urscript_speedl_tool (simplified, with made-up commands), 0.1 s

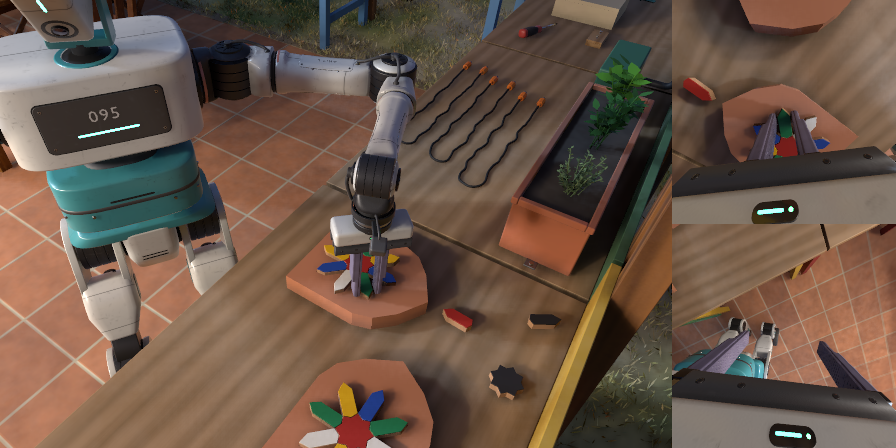R -532 465 495, 0 100 0, -92 0 -39, 128. L 67 749 606, 0 100 0, -98 0 -18, 28. Base. Camera 1620, 1 70 72, 100 -1 0

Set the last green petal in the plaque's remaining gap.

right: speedl(in_tool([0.000, 0.000, 0.000, 0.00, 0.00, 0.00]), a=5)
right: rq_move(0)
left: speedl(in_tool([0.000, 0.000, -0.070, 0.00, 0.00, 0.00]), a=5)
left: rq_move(199)
set_base([0.000, 0.000, 0.00])
